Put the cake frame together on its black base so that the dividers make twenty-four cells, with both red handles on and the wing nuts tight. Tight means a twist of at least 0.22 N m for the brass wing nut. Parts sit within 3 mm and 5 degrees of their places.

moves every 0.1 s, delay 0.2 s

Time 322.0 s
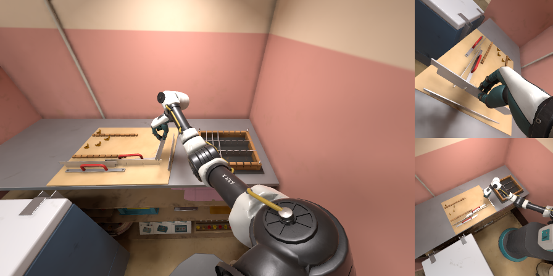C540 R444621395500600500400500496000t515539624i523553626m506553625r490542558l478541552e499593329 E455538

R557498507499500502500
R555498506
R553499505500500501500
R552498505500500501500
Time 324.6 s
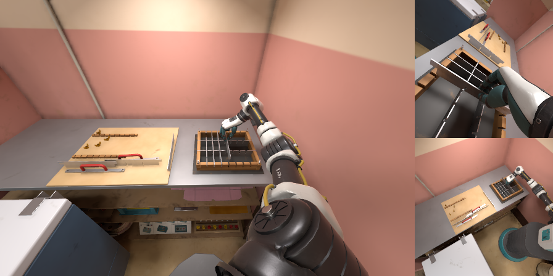C540 R527631407492600498400492496000t515539624i523553625m506553625r490542557l478541552e559584332 E455538

hold
hold
R500502498501500501500
R501506498502500502500
hold
R500500498
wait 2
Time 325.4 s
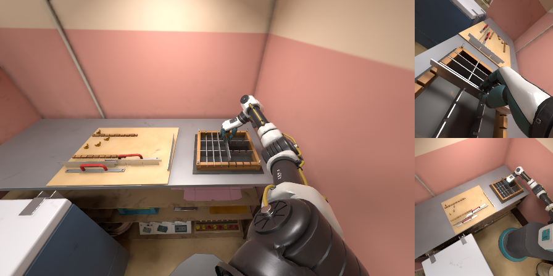C540 R528633407490600500401490496000t515539624i523553625m506553625r490542557l478541552e559585332 E455538

hold
hold
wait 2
R500499497500501500500
R500500497
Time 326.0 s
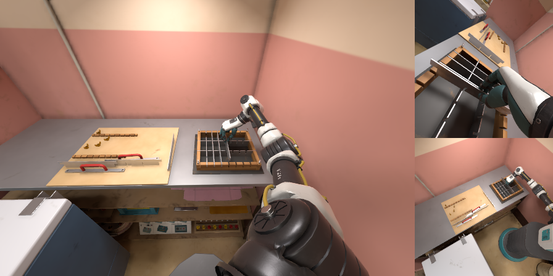C540 R527633407490600500401490496000t515539624i523553625m506553625r490542557l478541552e559585332 E455538

R500501497
R500502497
R500505497
R500507497
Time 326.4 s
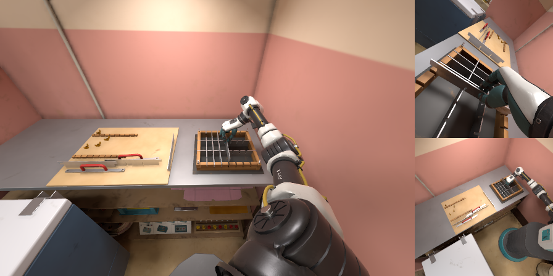C540 R527634407490600500401490497000t515539624i523553625m506553625r490542557l478541552e559585332 E455538

R499505498
R499500498
hold
hold
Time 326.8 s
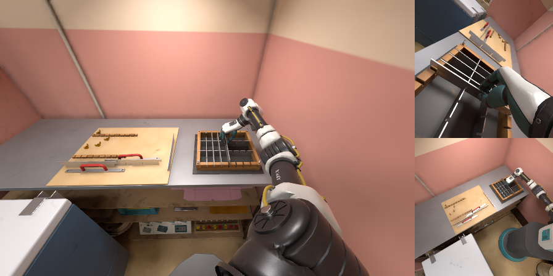C540 R527637407490600500401490497000t515539624i523553625m506553625r490542557l478541552e558586332 E455538

hold
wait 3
R500500497
R500502497
R500503497
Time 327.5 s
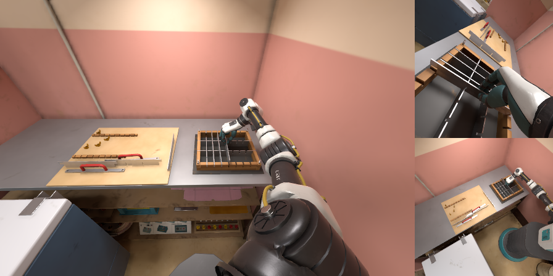C540 R528637407490600500401490497000t515539624i523553625m506553625r490542557l478541552e558586332 E455538

R500503498
R500503498
R499502497
R499502497
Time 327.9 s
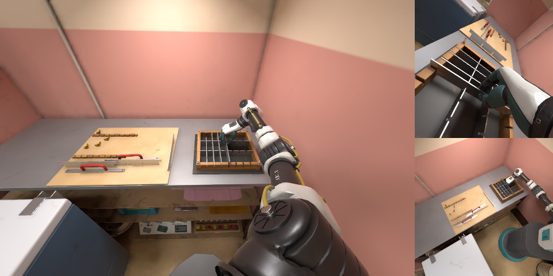C540 R528639407490600500401490497000t515539624i523553625m506553625r490542557l478541552e557587332 E455538

R499503497
R500505497
R500507497
R500508497
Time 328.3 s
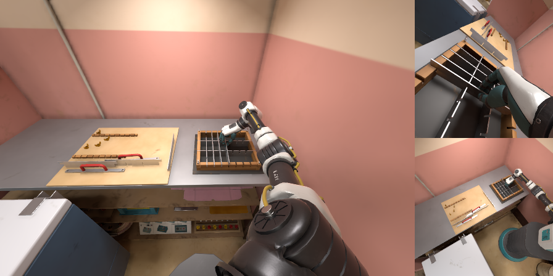C540 R528641407490600500401490497000t515539624i523553625m506553625r490542557l478541552e556588332 E455538

R499507497
R499504497
hold
hold
